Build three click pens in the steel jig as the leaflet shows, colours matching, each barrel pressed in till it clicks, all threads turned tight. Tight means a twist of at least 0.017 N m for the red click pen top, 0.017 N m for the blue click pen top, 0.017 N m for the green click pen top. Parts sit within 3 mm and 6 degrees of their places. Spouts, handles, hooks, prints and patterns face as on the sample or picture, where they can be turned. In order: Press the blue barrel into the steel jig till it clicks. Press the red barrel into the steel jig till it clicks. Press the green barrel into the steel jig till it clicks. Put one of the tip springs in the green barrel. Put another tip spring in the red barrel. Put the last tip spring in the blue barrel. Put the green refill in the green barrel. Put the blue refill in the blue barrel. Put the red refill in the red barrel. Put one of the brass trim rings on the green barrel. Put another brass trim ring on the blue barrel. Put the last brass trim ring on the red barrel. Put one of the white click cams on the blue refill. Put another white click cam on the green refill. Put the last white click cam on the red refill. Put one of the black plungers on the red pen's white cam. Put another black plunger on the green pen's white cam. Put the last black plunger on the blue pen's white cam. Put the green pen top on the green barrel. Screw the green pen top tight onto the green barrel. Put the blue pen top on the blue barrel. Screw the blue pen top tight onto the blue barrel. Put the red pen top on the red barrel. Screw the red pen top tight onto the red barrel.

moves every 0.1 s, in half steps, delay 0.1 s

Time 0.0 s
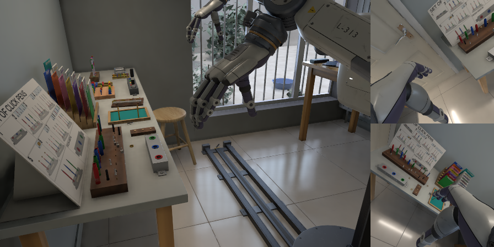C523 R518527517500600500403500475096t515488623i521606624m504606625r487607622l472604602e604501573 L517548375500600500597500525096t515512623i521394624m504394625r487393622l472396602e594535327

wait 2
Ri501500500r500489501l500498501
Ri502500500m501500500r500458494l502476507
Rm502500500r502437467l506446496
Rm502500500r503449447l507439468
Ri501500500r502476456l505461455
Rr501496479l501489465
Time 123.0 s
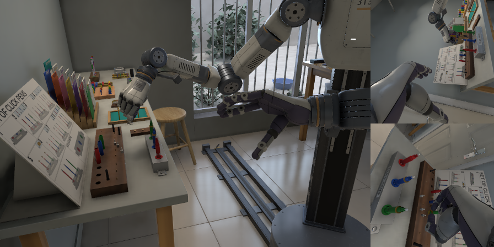C523 R454583458460591509479500402001t518534606i518557608m507544570r490541562l479540556e540568516 L526560381417552481547549427096t515512623i521394624m504394625r487393622l472396602e655551389

R571500408500520498500
R569500410498518500500
R564500417498514500500e522528451
R555502428500510500500
R543504444
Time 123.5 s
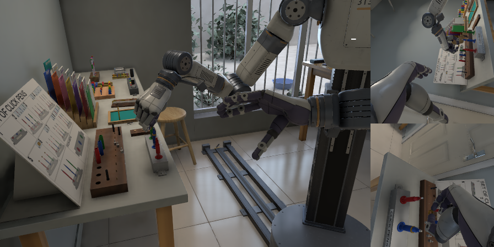C523 R469583439461591513467500406001t518534606i518557608m507544570r490541562l479540556e545574508 L526560381417552481547549427096t515512623i521394624m504394625r487393622l472396602e655551389

R524504469
hold
hold
hold
hold
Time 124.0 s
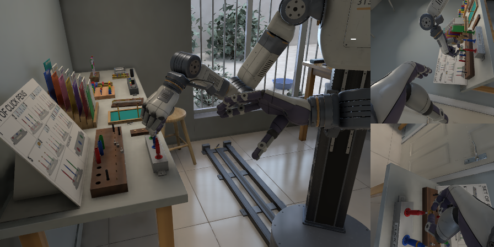C523 R474584433461591514465500406001t518534606i518557608m507544570r490541562l479540556e546576504 L526560381417552481547549427096t515512623i521394624m504394625r487393622l472396602e655551389

R500504500499500492500
R498508500500500484500
R498512500
R498516500
R500520500
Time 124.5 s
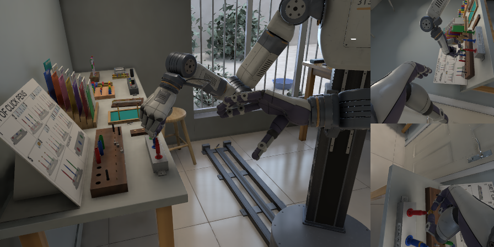C523 R473586433468594514465502406001t518534606i518557608m507544570r490541562l479540556e545575503 L526560381417552481547549427096t515512623i521394624m504394625r487393622l472396602e655551389

R500520502
R500514500
R500506500
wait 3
R502502500
R502506500
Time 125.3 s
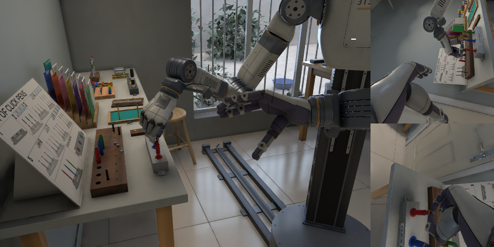C523 R474589433468594514465502406001t518534606i518557608m507544570r490541562l479540556e546576503 L526560381417552481547549427096t515512623i521394624m504394625r487393622l472396602e655551389

R500508500
R500508500
hold
hold
hold
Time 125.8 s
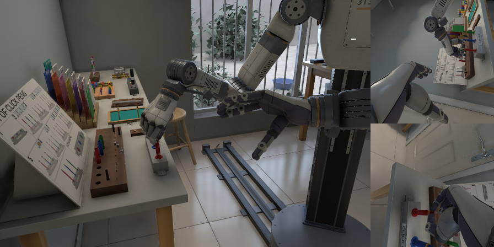C523 R474590433468594514465503406001t518534606i518557608m507544570r490541562l479540556e547576503 L526560381417552481547549427096t515512623i521394624m504394625r487393622l472396602e655551389

Rt500501500i500499500
Rt500501500i500499500
Rt500498500i500502500
Rt500495500i499505500
Rt500493500i499508500m500500501r500500501l500500501
Rt500496500m500500502r500500502
Rl500499502
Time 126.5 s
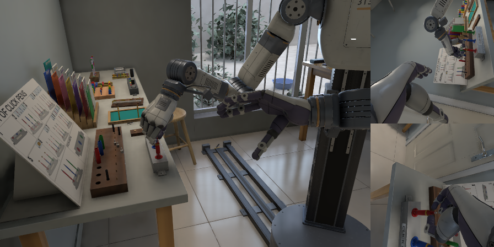C523 R474590433468594514465502406010t518528606i518563608m507544570r490541562l478540557e547576503 L526560381417552481547549427096t515512623i521394624m504394625r487393622l472396602e655551389

Rm500500503r500500502l500499502
R500486500r500500502
R500462500
R500444500r500499501l501500501
R500444500r500499501
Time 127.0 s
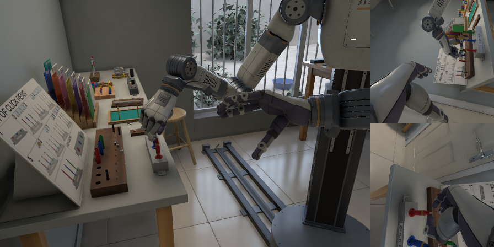C523 R474585433468594514465502406011t518528606i517566608m507543574r490541565l478539559e545576503 L526560381417552481547549427096t515512623i521394624m504394625r487393622l472396602e655551389

R498458500
hold
R500496500
hold
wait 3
Rt500497505i499504506
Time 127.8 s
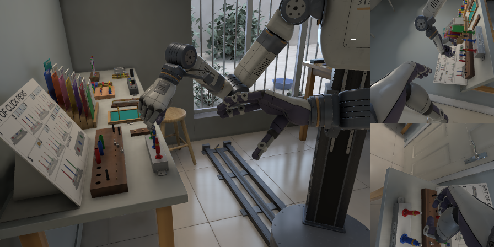C523 R474579433468594514465502406011t518528606i517566608m507544574r490540566l479539560e541573502 L526560381417552481547549427096t515512623i521394624m504394625r487393622l472396602e655551389

Rt500487514i497516515
Rt499474518i497531516
Rt498466512i499534508
Rt499473503i501522501
Rt498485498i501509498
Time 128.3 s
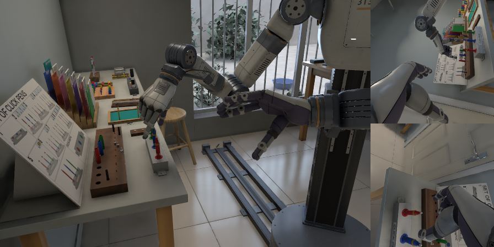C523 R474579433468594514465502406065t516493625i515604624m507544574r490540566l479539560e541573502 L526560381417552481547549427096t515512623i521394624m504394625r487393622l472396602e655551389

hold
hold
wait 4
R485500506498506496500t500511501i500482502
R469500512497512494500
R462498515497514494500t500514501i500485501
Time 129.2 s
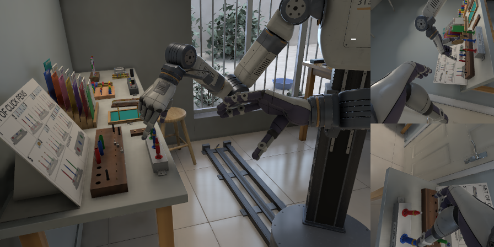C523 R473579434469594514464502407067t515491624i515602624m507544574r490540566l479539560e541573502 L526560381417552481547549427096t515512623i521394624m504394625r487393622l472396602e655551389

R461498513497516494500t500512500i500489500
R461500513495518493500t500512500i500489500
R462500515495522493500t500512500i500489500
R462500515495524493500t500511500i500488500
R462500515495524493500t500510500i500488500
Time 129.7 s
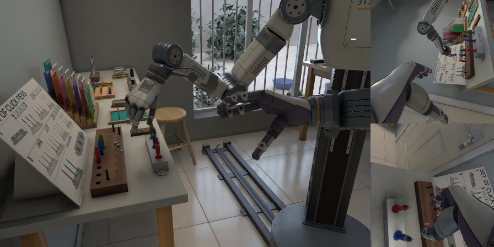C523 R463579437477596515451502413035t515511625i515578626m507544574r490540566l479539560e537571499 L526560381417552481547549427096t515512623i521394624m504394625r487393622l472396602e655551389

R463498513493524493500t500509500i500488500
R465498513491526493500t500509500i500494500
R467498512491526493500t500510500i500496500e491496477
R468502514493524493500t500502499i500495499e491494477
R468506514493524493500t500506498i501490497m500500498r500500498l500500498
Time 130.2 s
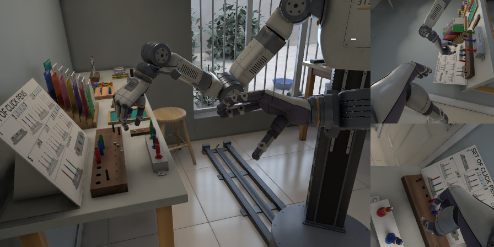C523 R454579441488599512432501427012t515527625i515564626m507544574r490540566l479539560e534569493 L526560381417552481547549427096t515512623i521394624m504394625r487393622l472396602e655551389

R468508514491524493500t500502499i500498499m500500501r499500500l500500499
R467510512491524493500t501507499i501496499m500500499r500500499l500500499
R469514512491524495500t501511498i501493498m500500497r500500497l500500498
R477524509491524495500t501512497i502490497
R487534508492522497500t499497501i499504501m499500502r500500502l500500501
